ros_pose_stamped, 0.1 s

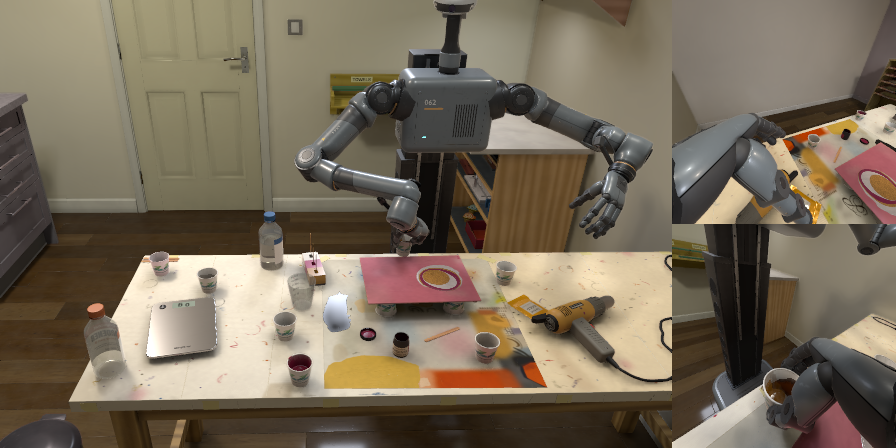R 316 -151 844, -37 -20 -90, -49 87 1, 42, tips 17 15 123, 26 74 125, 6 74 125, -13 41 61. L 558 245 1054, -10 -61 -79, -99 16 0, 96, tips 17 13 122, 29 -106 123, 6 -107 125, -18 -107 121. Base. Camera 1731 -465 1683, -88 6 -48, 6 100 1
right_pose: {position: {x: 0.3156, y: -0.1505, z: 0.8437}, orientation: {x: 0.247, y: -0.944, z: 0.052, w: 0.212}}
right_gripper: {position: 0.0421}
right_thumb: {thumb_x: 0.0167, thumb_y: 0.0154, thumb_z: 0.1233}
right_index: {index_x: 0.0260, index_y: 0.0745, index_z: 0.1245}
right_middle: {middle_x: 0.0056, middle_y: 0.0736, middle_z: 0.1247}
right_ring: {ring_x: -0.0133, ring_y: 0.0412, ring_z: 0.0609}
left_pose: {position: {x: 0.5580, y: 0.2449, z: 1.0543}, orientation: {x: 0.613, y: -0.719, z: 0.210, w: 0.250}}
left_gripper: {position: 0.0960}
left_thumb: {thumb_x: 0.0169, thumb_y: 0.0127, thumb_z: 0.1220}
left_index: {index_x: 0.0291, index_y: -0.1060, index_z: 0.1235}
left_middle: {middle_x: 0.0056, middle_y: -0.1069, middle_z: 0.1246}
left_ring: {ring_x: -0.0180, ring_y: -0.1070, ring_z: 0.1210}
base: {forward: 0.0000, left: 0.0000, turn_left: 0.000}

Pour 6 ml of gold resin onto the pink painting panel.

right_pose: {position: {x: 0.3128, y: -0.1513, z: 0.8153}, orientation: {x: 0.248, y: -0.944, z: 0.056, w: 0.210}}
right_gripper: {position: 0.0277}
right_thumb: {thumb_x: 0.0171, thumb_y: 0.0200, thumb_z: 0.1236}
right_index: {index_x: 0.0262, index_y: 0.0733, index_z: 0.1244}
right_middle: {middle_x: 0.0056, middle_y: 0.0707, middle_z: 0.1235}
right_ring: {ring_x: -0.0133, ring_y: 0.0413, ring_z: 0.0608}
left_pose: {position: {x: 0.5581, y: 0.2450, z: 1.0542}, orientation: {x: 0.613, y: -0.719, z: 0.210, w: 0.250}}
